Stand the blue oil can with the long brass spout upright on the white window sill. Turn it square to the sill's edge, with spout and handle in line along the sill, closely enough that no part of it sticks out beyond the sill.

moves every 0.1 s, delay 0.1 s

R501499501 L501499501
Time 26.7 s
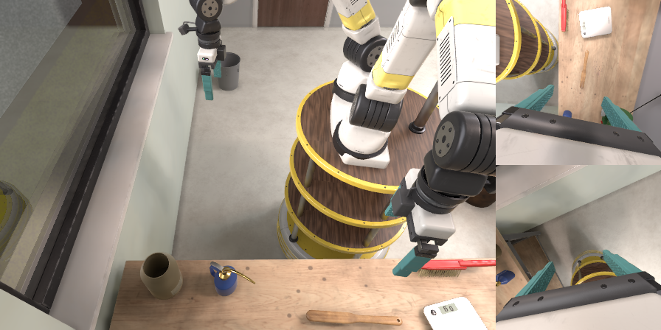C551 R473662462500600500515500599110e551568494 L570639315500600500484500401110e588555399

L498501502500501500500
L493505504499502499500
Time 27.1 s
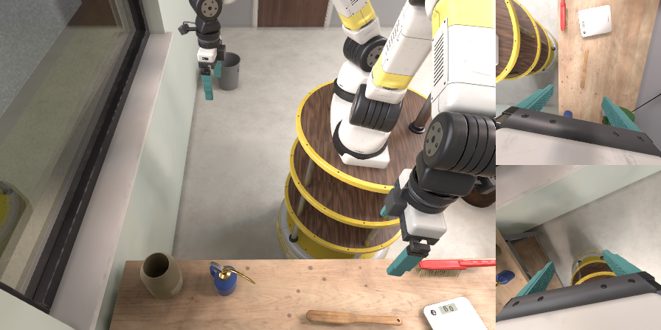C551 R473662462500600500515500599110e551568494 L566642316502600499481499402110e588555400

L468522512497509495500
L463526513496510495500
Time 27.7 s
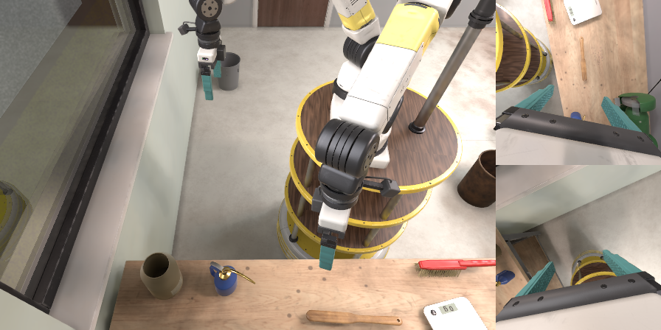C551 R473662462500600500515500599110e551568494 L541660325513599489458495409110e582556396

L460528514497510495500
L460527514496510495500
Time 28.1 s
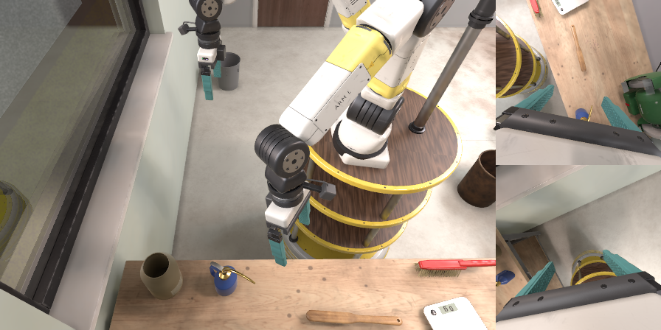C551 R473662462500600500515500599110e551568494 L525671330518597482446495416110e574559390

L460529513496511495500
L461528514496511495500e465520483
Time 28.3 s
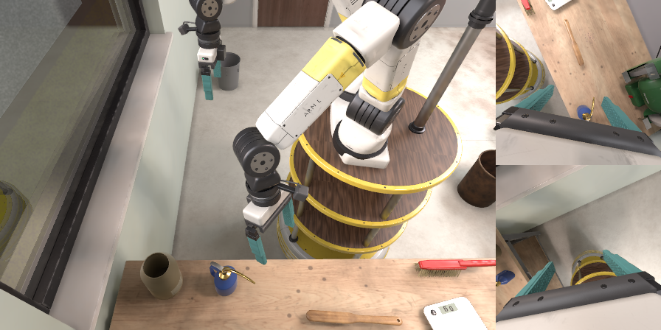C551 R473662462500600500515500599110e551568494 L513680333521595477437495423110e563565385

L461528513496510495500
L461529512496510496500
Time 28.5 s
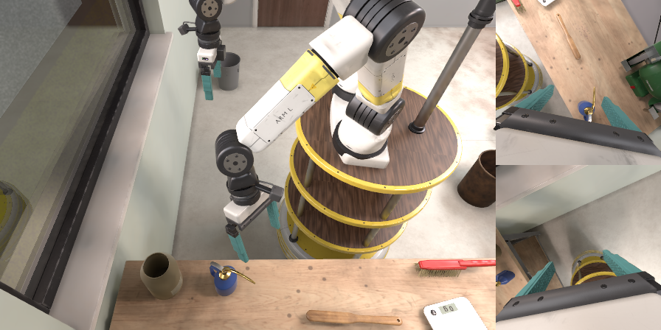C551 R473662462500600500515500599110e551568494 L504686336523593472431496428110e555570381

L461529513497511495500
L461529513497511495500
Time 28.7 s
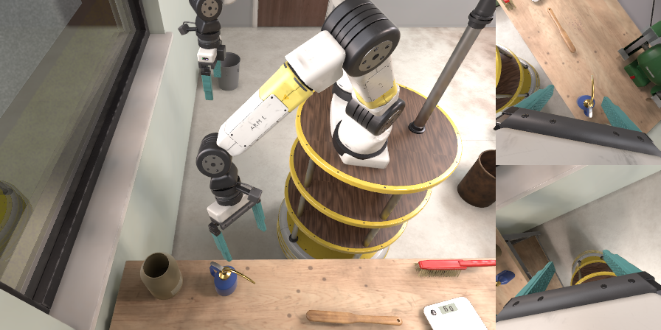C551 R473662462500600500515500599110e551568494 L497691338524592469426497433110e550573380

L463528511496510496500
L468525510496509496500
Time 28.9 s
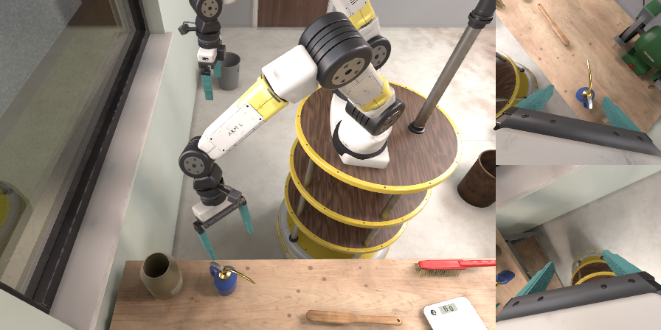C551 R473662462500600500515500599110e551568494 L486700341525590464420499440110e537582379

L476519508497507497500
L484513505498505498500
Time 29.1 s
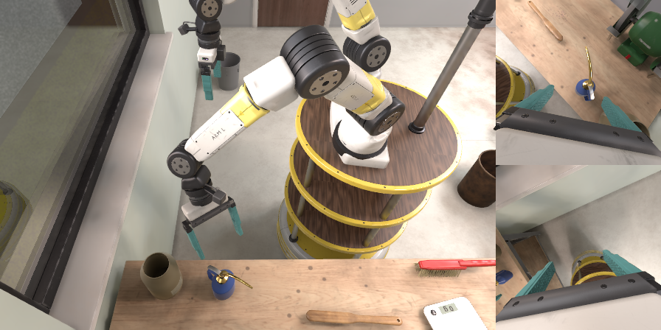C551 R473662462500600500515500599110e551568494 L481704343526588461417500444110e533585380

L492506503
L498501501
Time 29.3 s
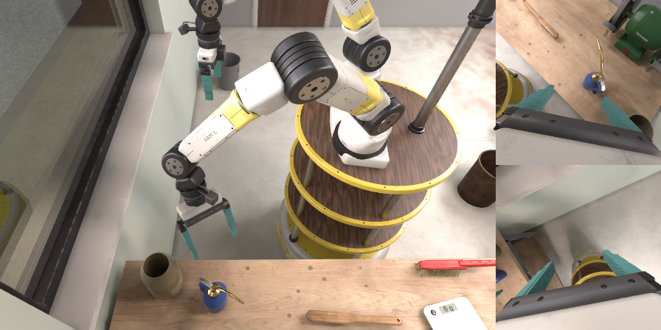C551 R473662462500600500515500599110e551568494 L478706344526587459415500447110e529589380

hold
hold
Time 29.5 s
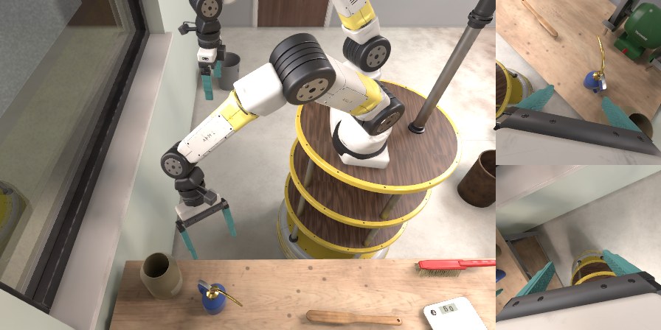C551 R473662462500600500515500599110e551568494 L478706344526587459415500447110e528590381

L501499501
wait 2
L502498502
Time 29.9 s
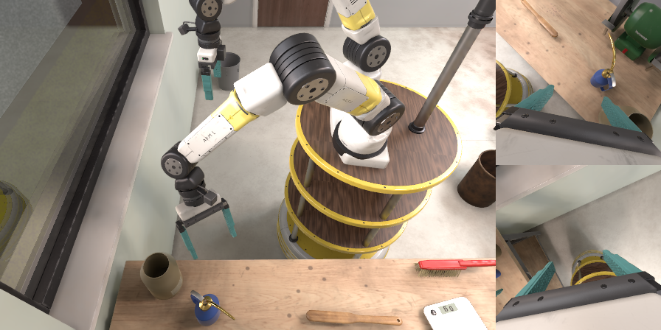C551 R473662462500600500515500599110e551568494 L478706344526587459415500447110e528590381

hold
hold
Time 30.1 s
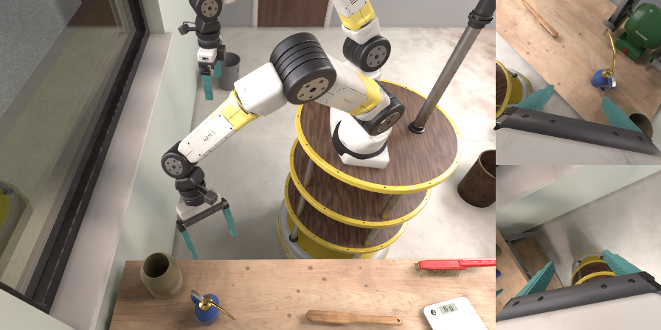C551 R473662462500600500515500599110e551568494 L478706344526587459415500447110e528589381

L501499500500501500493
L498498496
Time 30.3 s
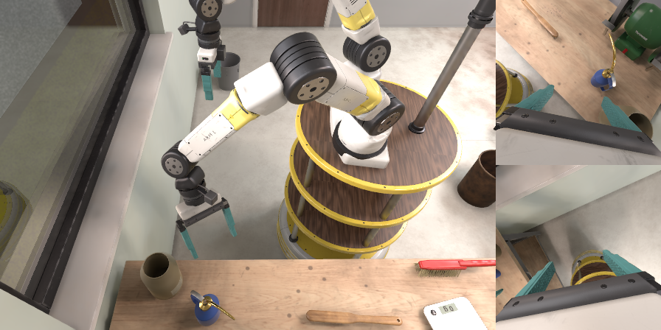C551 R473662462500600500515500599110e551568494 L478706344526588459415500447110e528589381

L494496491500501500500
L488493484500503500500
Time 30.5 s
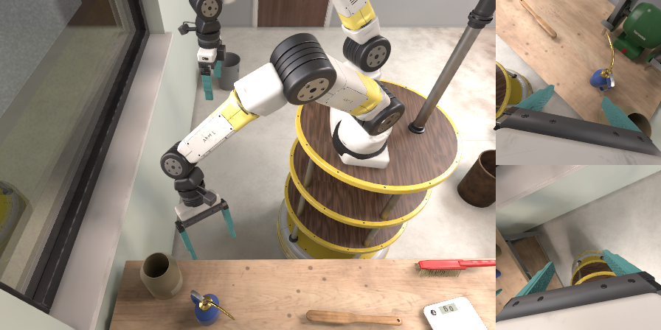C551 R473662462500600500515500599110e551568494 L477706342525587459415500448103e528590380

L482492476499505500500
L480497467499505500500
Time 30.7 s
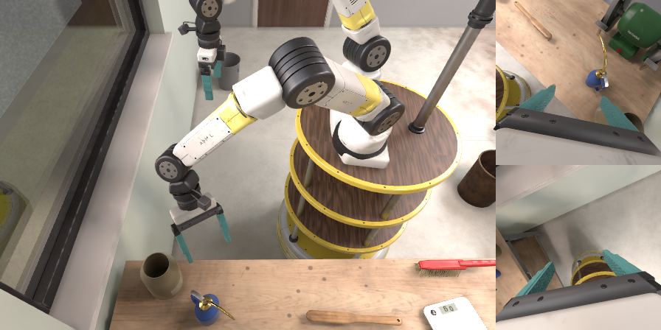C551 R473662462500600500515500599110e551568494 L474704338524587458413500450103e527591379

L482506463499506500500
L492520466499505500500
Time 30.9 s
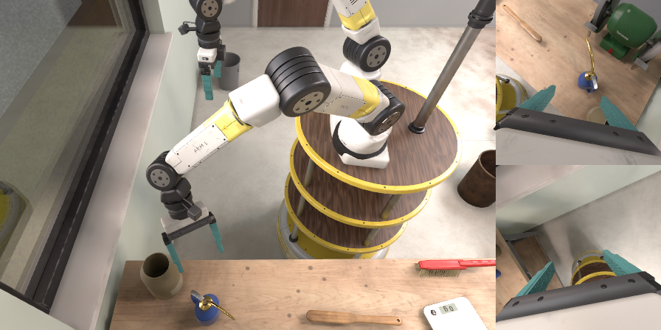C551 R473662462500600500515500599110e551568494 L468705328523587456411501455103e525597376

L503533472499504500500e494526483
L509540475
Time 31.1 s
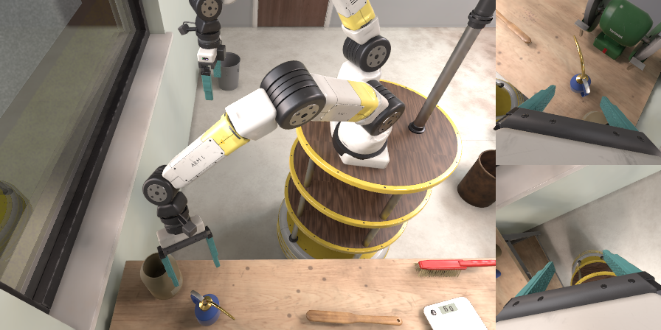C551 R473662462500600500515500599110e551568494 L468710323522587456410501457103e524600374

L510540478
L510537481
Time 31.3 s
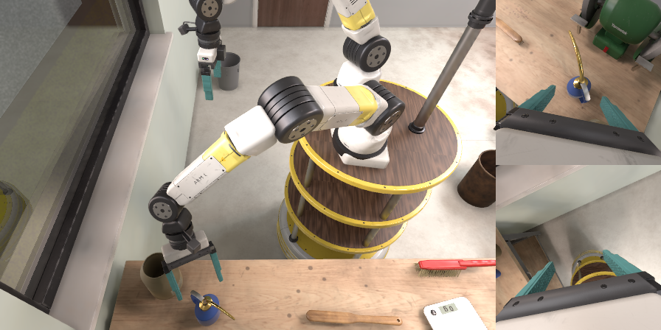C551 R473662462500600500515500599110e551568494 L470722316522587455409501458103e522609369

L510532483
L508526487
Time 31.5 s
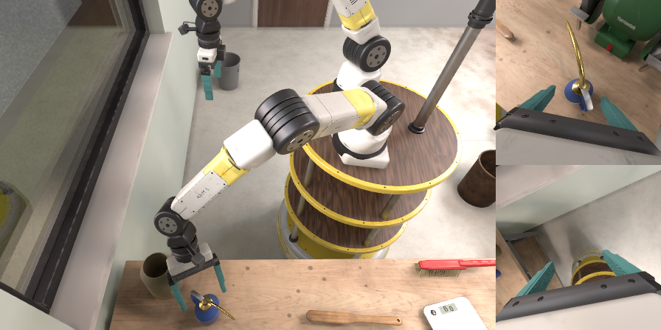C551 R473662462500600500515500599110e551568494 L472730312522587455409501458103e521614366

L506520490
L505513493
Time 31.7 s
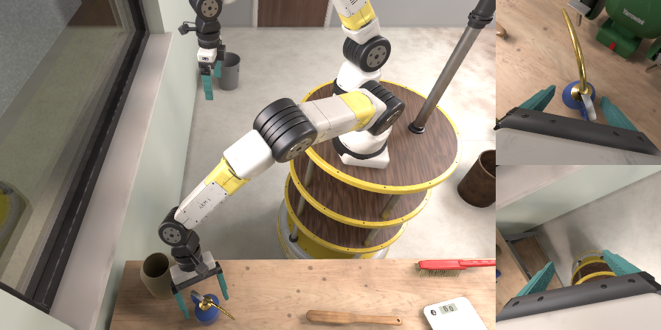C551 R473662462500600500515500599110e551568494 L473734310522587455409501458103e521615366

L503507496
L502503499
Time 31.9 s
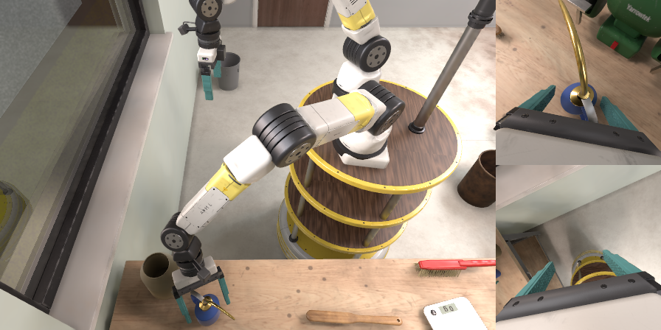C551 R473662462500600500515500599110e551568494 L474737309521587455409501458103e521618364

hold
hold
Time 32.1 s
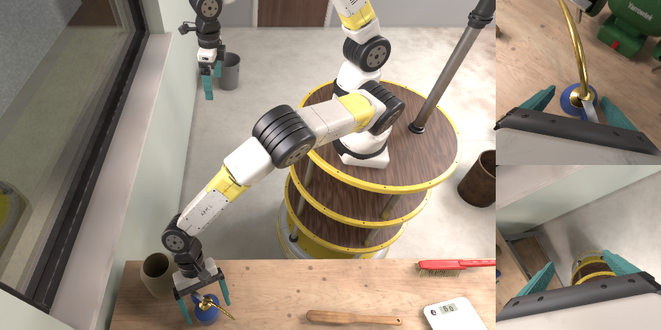C551 R473662462500600500515500599110e551568494 L474737308521587455409501458103e521619364

L501498501500500501460
L501499500500500501460
L501499500500500500460
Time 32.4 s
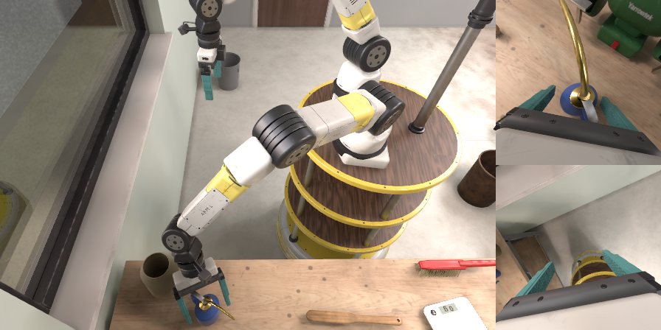C551 R473662462500600500515500599110e551568494 L474737309521587455409500458103e521618364

hold
L501498501500500500460
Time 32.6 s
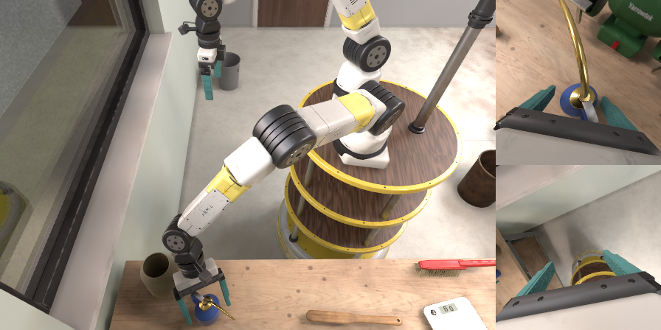C551 R473662462500600500515500599110e551568494 L474737308521587455409500458095e521619364

L501499501500500500460
L501498501500500500490
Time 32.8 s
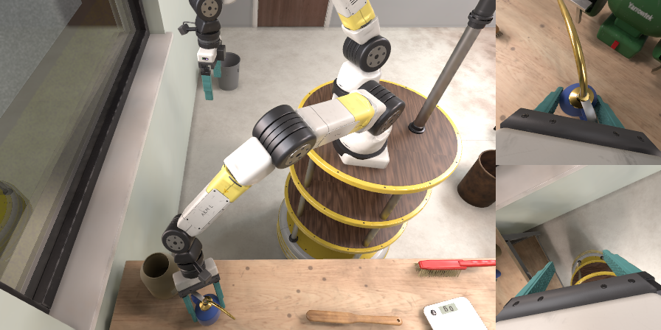C551 R473662462500600500515500599110e551568494 L474737308521587455409500458070e521619364

L501494501500500500490
L501488501500500500490
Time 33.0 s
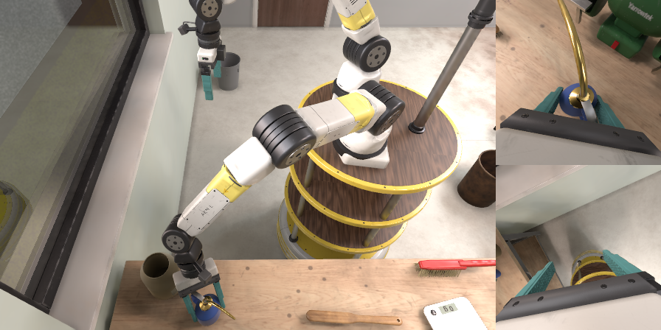C551 R473662462500600500515500599110e551568494 L474737308521587455409500458070e521618364

L501477501
L501468501
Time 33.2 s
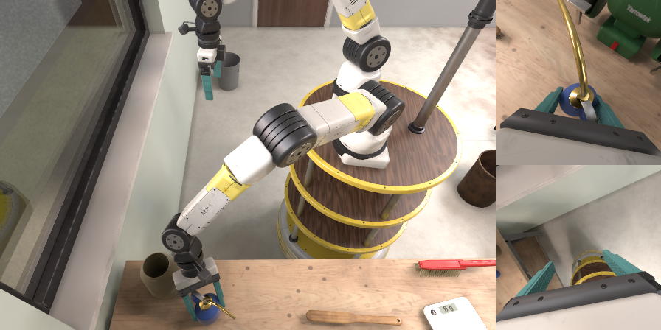C551 R473662462500600500515500599110e551568494 L474735308521587455409500458070e521617364

L500464501
L501465501
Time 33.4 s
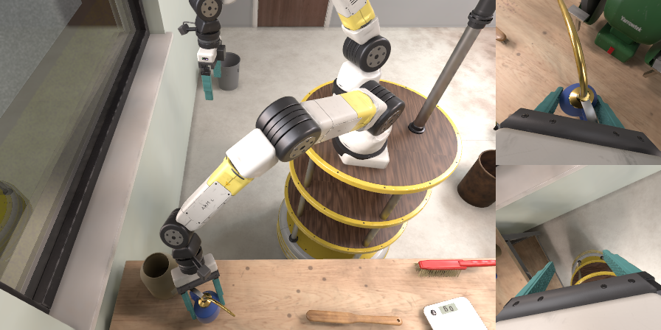C551 R473662462500600500515500599110e551568494 L474727309521587455409500458070e524610365

L501473500e507489500
L501483500
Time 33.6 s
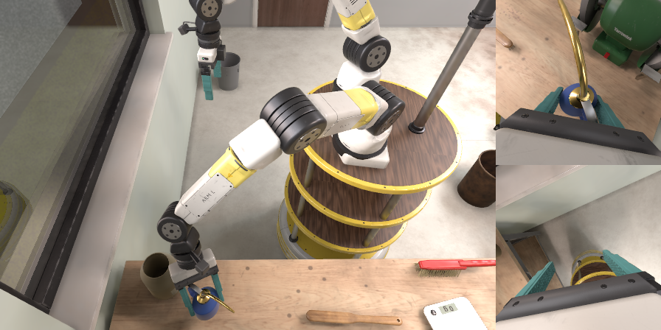C551 R473662462500600500515500599110e551568494 L474720309521587455409500458070e526607366

L501492500
L501496501
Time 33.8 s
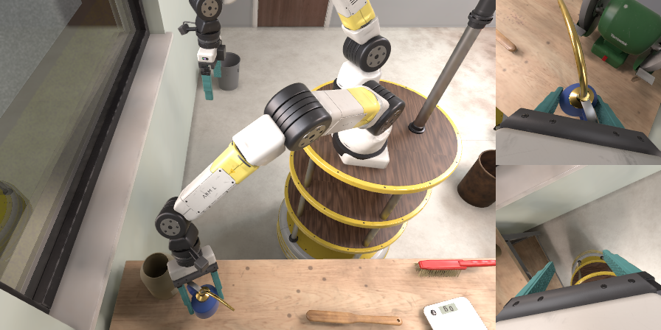C551 R473662462500600500515500599110e551568494 L474718308521587455409500458070e526606366

hold
hold
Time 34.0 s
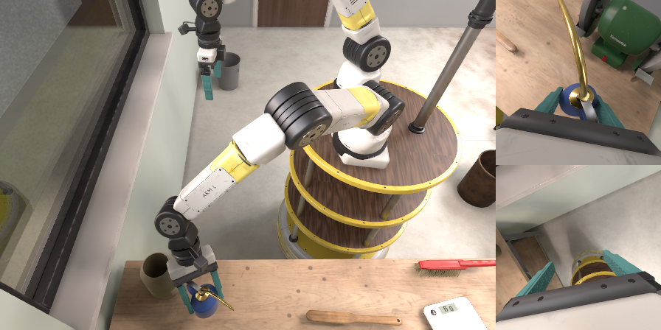C551 R473662462500600500515500599110e551568494 L474717309521587455409500458070e526606366

L500492502499501500500
L499485504499503500500
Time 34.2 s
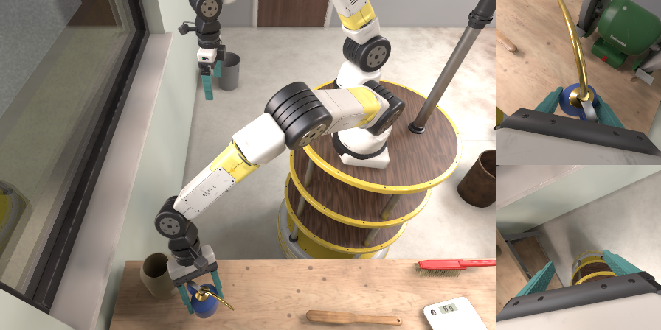C551 R473662462500600500515500599110e551568494 L474717309521587455409500458070e526606366

L496476508500506500500
L492469512500508500500
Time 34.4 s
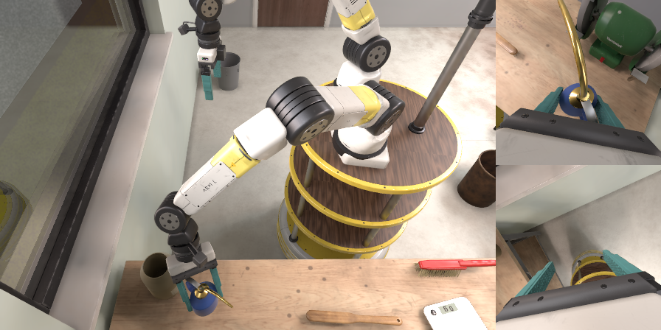C551 R473662462500600500515500599110e551568494 L473712310519587454407500463070e528601367

L484464519500509500500
L477464526500511500500
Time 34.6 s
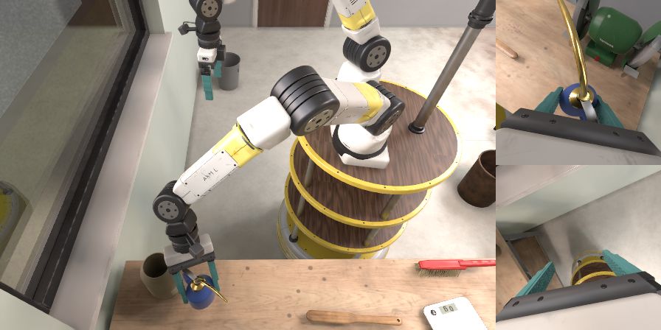C551 R473662462500600500515500599110e551568494 L469704314515587453405500469070e529597370

L473467530500512500500
L470472532500512500500
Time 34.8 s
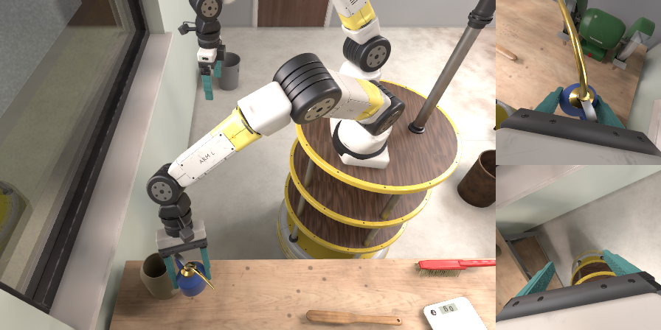C551 R473662462500600500515500599110e551568494 L465699319512587452403500476070e530594372

L467477534500512500500
L465482535500512500500
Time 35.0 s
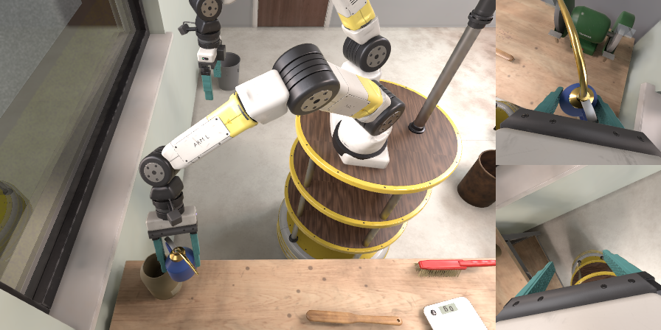C551 R473662462500600500515500599110e551568494 L456692328507587451401501487070e528592377

L464486536500512501500e488505511
L464489536500512501500
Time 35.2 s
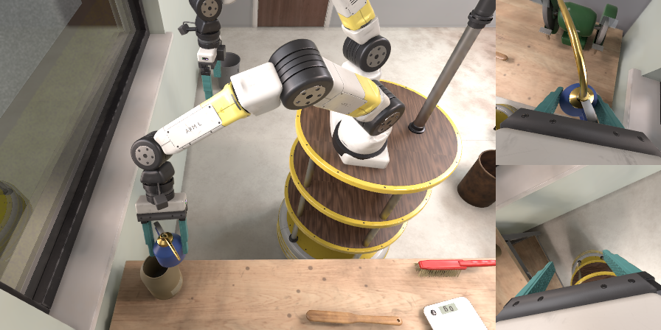C551 R473662462500600500515500599110e551568494 L449690334503587450400500495070e527592379

L464492537500512500500
L463494538500512500500
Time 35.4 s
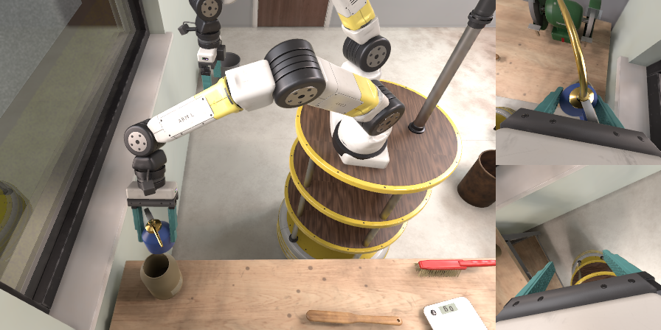C551 R473662462500600500515500599110e551568494 L441688342498587451400500504070e524593381

L463497538500512501500
L464499538499512501500
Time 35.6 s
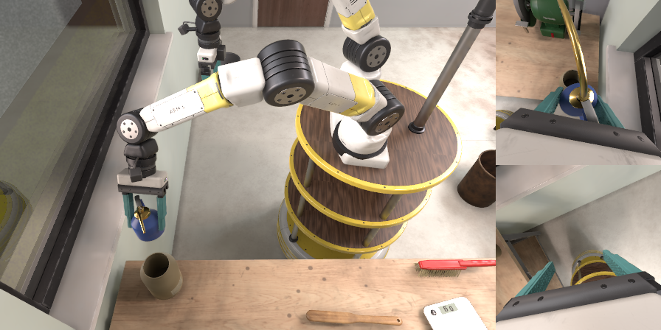C551 R473662462500600500515500599110e551568494 L430687352493587451401500515070e519596387

L464502539499512501500
L464503539500512501500
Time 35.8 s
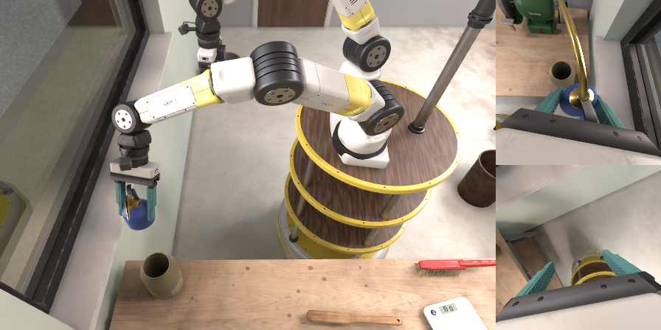C551 R473662462500600500515500599110e551568494 L424688359489587451402500522070e516598389

L465505538500513500500
L466507538500513500500
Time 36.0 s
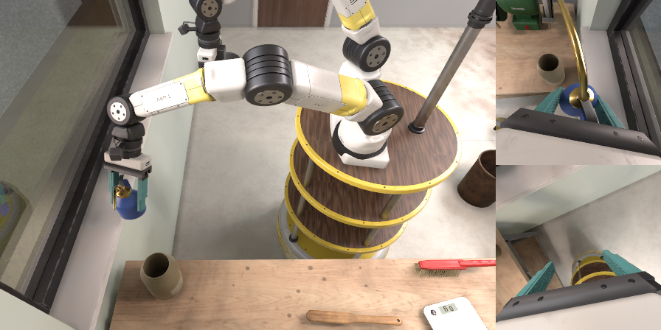C551 R473662462500600500515500599110e551568494 L416689367485587453405500531070e512602393

L467509539500512501500
L468510538500511501500
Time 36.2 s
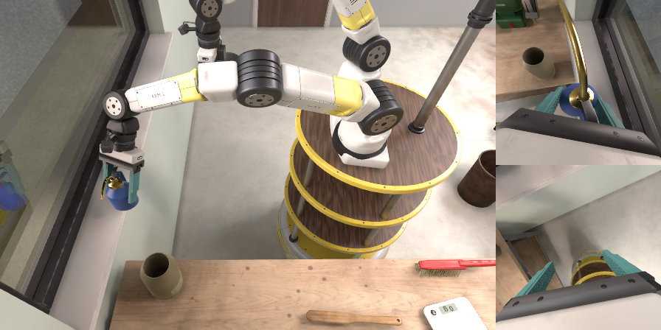C551 R473662462500600500515500599110e551567494 L406692378479587455409500542070e506610400

L472509533500508501500
L478507527500505501500
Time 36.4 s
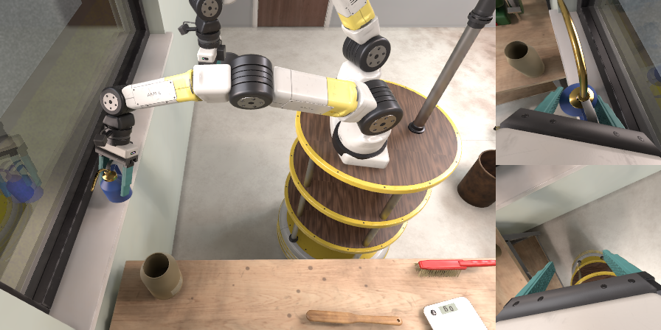C551 R473662462500600500515500599110e551567494 L399695385476587456412500548070e502616405

L485503520
L491501513
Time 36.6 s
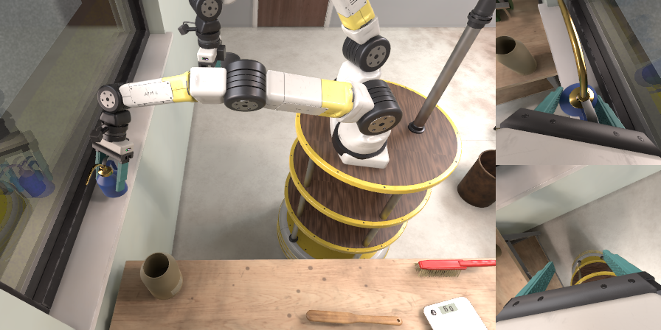C551 R473662462500600500515500599110e551567494 L396696389475587457413500550070e500619407

L496499506
hold
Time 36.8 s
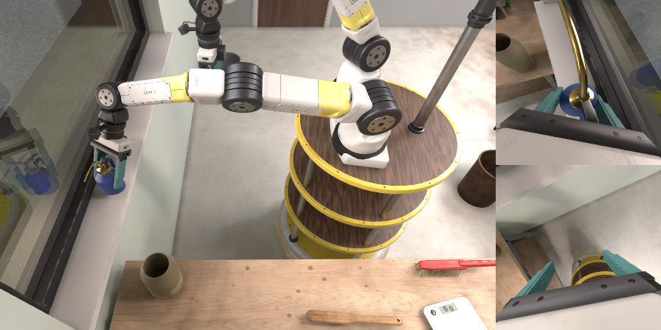C551 R473662462500600500515500599110e551567494 L394696391475587457413500550070e499623410

hold
hold
hold
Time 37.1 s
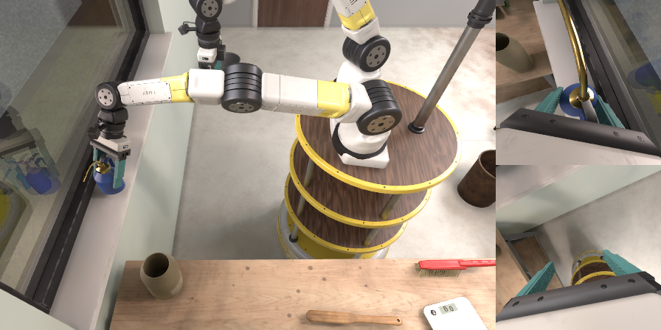C551 R473662462500600500515500599110e551567494 L394696391475587457413500550070e498624411

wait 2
L503497501
hold
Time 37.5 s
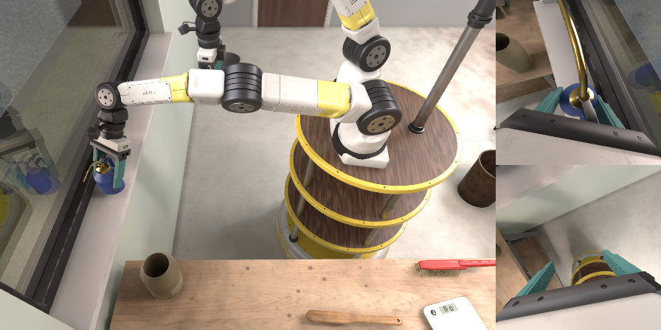C551 R473662462500600500515500599110e551567494 L394696391475587457413500550070e498624411

hold
hold
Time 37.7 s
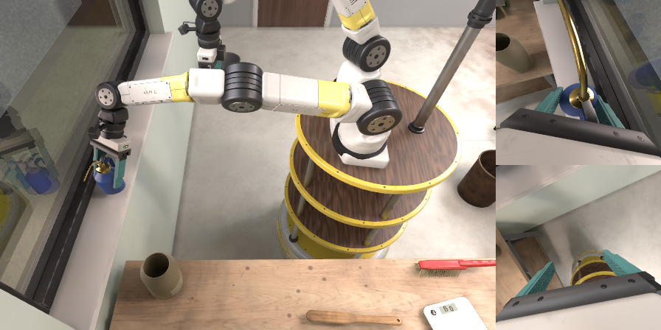C551 R473662462500600500515500599110e551567494 L394696391475587457413500550070e498624411

L499507501
L497515501499500499500
